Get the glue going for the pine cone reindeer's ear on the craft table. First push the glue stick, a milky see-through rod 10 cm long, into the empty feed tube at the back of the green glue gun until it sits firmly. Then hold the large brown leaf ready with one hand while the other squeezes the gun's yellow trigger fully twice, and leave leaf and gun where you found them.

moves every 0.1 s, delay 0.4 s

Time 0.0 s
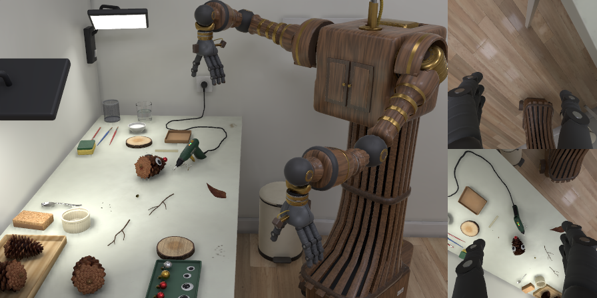C523 R479622727500600500567500426126t500425645i523574647m500574647r477574647e519581802 L545697546500600500433500574126t500576645i523426647m500426647r477426647e608648603

hold
Ri500503499r500503499
Ri500511495r500511495
Ri500517491r500517491
Ri500519489r500519489
Ri500516489r500516489
Ri500512491r500512491
Ri500508493r500508493
Ri500505496r500505496
Rt500501500m500499500
R498501497498499500500t500509500m500491500
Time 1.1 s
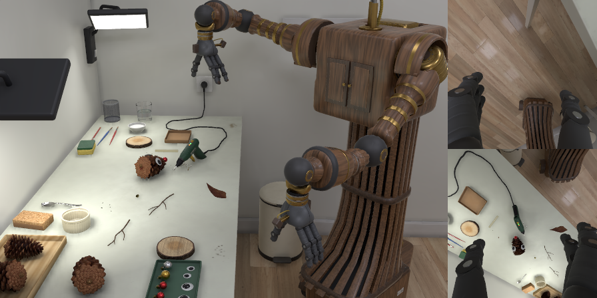C523 R479622727500600500567500426126t500424645i523594636m500574647r477594636e519581802 L545697546500600500433500574126t500576645i523426647m500426647r477426647e608648603

R496504492496496501500t500512500m500488500
R490509483492492503500t500511500m500489500
R483514473486487505500t500509499m500490499
R476516465482484509500t500507499m500489499
R470516460479481512500t500506500m500489500e496508498
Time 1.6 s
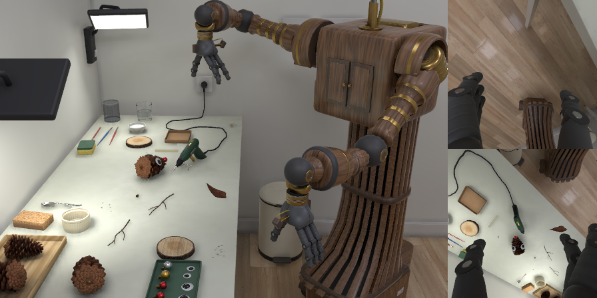C523 R479623727500600499568499426126t500427645i523603629m500571647r477603629e519581802 L545697546500600500433500574126t500576645i523426647m500426647r477426647e608648603

R468514461480481515500t500507500m500488499e498497498
R471509467483485516500t500507500m500487494e498506498 L501499500
R474505472485487516500t500508500m500488490e498513499
R475505476486488516500t500509500m500487486e498501498 Le500501500
R476504481488491515500t500509498m500489490e499504499
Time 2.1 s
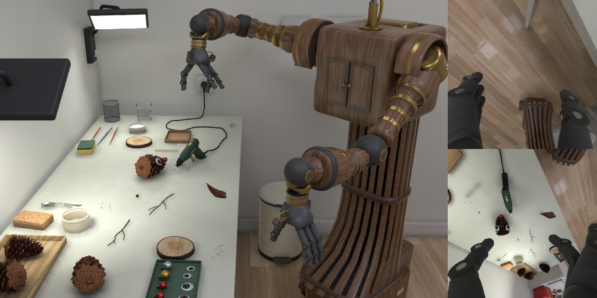C523 R469630711492596472585491447093t500441645i523603629m500552646r477603629e517585801 L545697546500600500433500574126t500576645i523426647m500426647r477426647e608648603

R479501486490493515500t500509494m500490494e498525502
R481499488492494515500t500510491m500491498e498546500 Le500500500
R481500489492494515500t500510488m500494499e499546497
R479499489492494517500t500512488m500495499e500525498
R476499491492494521500t500510492m500496500
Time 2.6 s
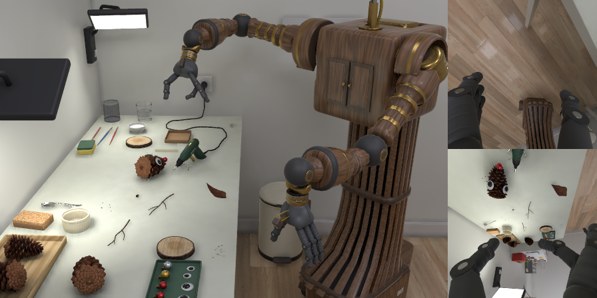C523 R454634697477580444595506470062t500451645i523603629m500531633r477603629e516586800 L545697546500600500433500574126t500576645i523426647m500426647r477426647e608648603

R478497493493495520500t500508496
R484498497495497515500t500506499
R491498499497499509500t500506501
R497499500t500504500m500498499
Rt500506499i500496503m500494497r500496503
